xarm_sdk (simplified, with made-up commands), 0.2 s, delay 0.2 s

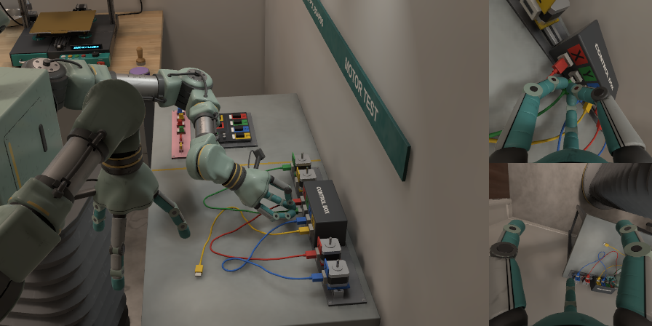R 381 -244 296, 0 0 -100, 0 100 0, 142, tips 0 -82 147, 71 41 147, -71 41 147. L 605 197 52, 79 17 -59, 57 13 81, 4, tips 0 1 144, 13 -5 146, -13 -5 146. Base. Camera 650 -931 914, -11 83 -55, 99 13 -1
right.set_servo_cartesian([381.1, -244.5, 295.9, 179.9, -0.1, 180.0])
right.set_gripper_position(850)
right.move_thumb(0.0, -81.8, 146.7)
right.move_index(70.7, 40.8, 146.7)
right.move_middle(-70.7, 40.8, 146.7)
left.set_servo_cartesian([605.3, 197.2, 52.0, 126.0, 0.2, 102.3])
left.set_gripper_position(21)
left.move_thumb(0.0, 1.1, 144.2)
left.move_index(13.5, -5.0, 145.7)
left.move_middle(-13.0, -5.0, 145.8)
base.move(0.0, 0.0, 0.0)

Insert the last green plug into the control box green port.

right.set_servo_cartesian([381.1, -244.6, 296.0, 179.9, -0.2, 180.0])
left.set_servo_cartesian([612.8, 198.1, 51.9, 125.5, 0.1, 102.3])
left.set_gripper_position(0)
left.move_thumb(0.0, -7.7, 139.0)
left.move_index(-4.3, 2.4, 135.6)
left.move_middle(4.6, 2.6, 135.7)
